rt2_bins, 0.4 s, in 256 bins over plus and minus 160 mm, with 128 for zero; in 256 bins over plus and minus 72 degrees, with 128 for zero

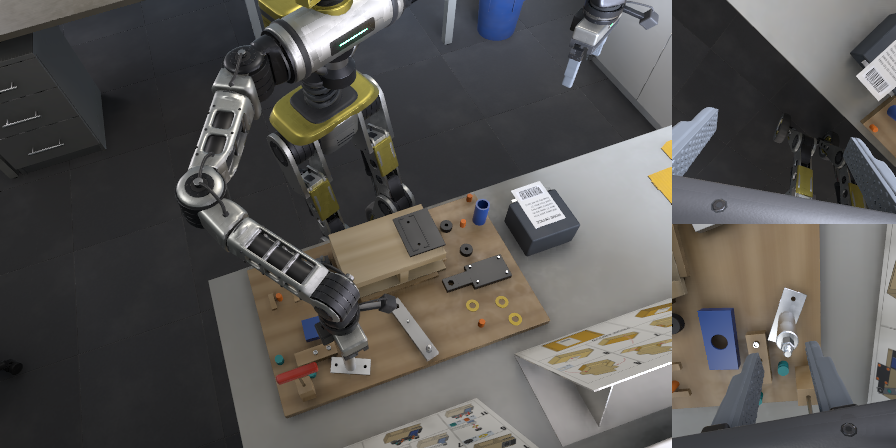R 525 -385 162, 0 0 -100, 98 -22 0, 38. L 431 363 310, 1 0 -100, 17 -99 0, 110. Base. Camera 833 -533 1109, -47 27 -84, 62 78 -10

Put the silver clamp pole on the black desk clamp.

0 129 126 126 128 128 127 168 128 128 128 128 128 128 0 128 128 128
